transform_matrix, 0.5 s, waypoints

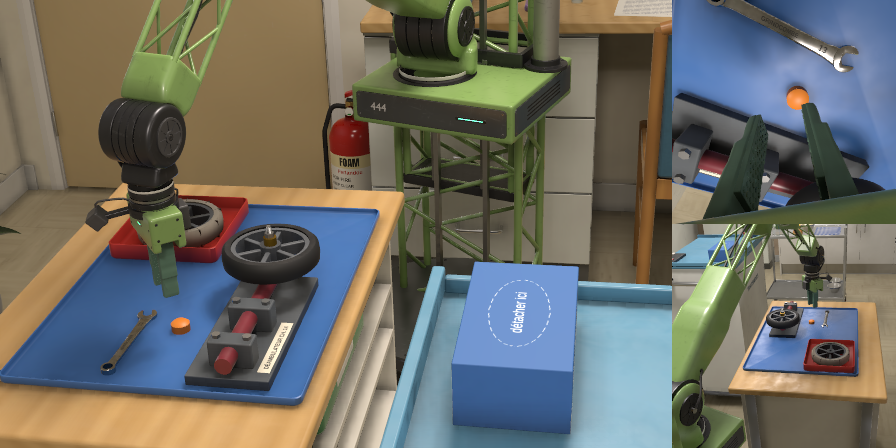R 988 35 825, -1 0 -100, -54 -84 0, 32. Base. Camera 2040 1010 1600, -75 -49 -44, -52 85 -6
matrix: 0.841 -0.542 -0.006 0.988 -0.542 -0.841 0.002 0.035 -0.006 0.002 -1.000 0.825; gripper: 0.032
base: 0.000 0.000 0.000

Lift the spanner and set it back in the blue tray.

matrix: 0.986 0.166 0.000 1.065 0.166 -0.986 0.001 0.001 0.001 -0.001 -1.000 0.779
